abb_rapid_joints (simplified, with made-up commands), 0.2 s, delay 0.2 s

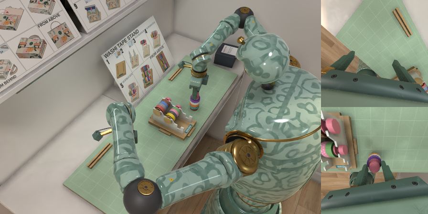R joints 118 41 -110 126 -112 90 -137, 405 -152 113, 0 0 -100, 23 -97 0, 38. L joints 133 64 -118 116 -110 104 -131, 448 320 177, -1 0 -100, 57 -82 -1, 110. Torso joints 251. Base. Camera 36 753 1048, 36 -58 -73, -85 -53 0
T_ROB_R: MoveAbsJ [117.7,40.9,-109.6,126.1,-112.2,90.3,-137.5], v10, fine, tool0;
T_ROB_R: g_MoveTo 38.1;
T_ROB_L: MoveAbsJ [133.3,64.5,-117.7,115.7,-110.1,104.1,-130.6], v10, fine, tool0;
T_ROB_L: g_MoveTo 110.0;
Set_torso [251.0];
Set_base [0.0,0.0,0.0];

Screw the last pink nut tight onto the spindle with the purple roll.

T_ROB_R: MoveAbsJ [117.6,40.8,-109.6,125.9,-112.1,90.4,-137.4], v10, fine, tool0;
T_ROB_R: g_MoveTo 0.1;
Set_base [0.0,0.2,0.0];
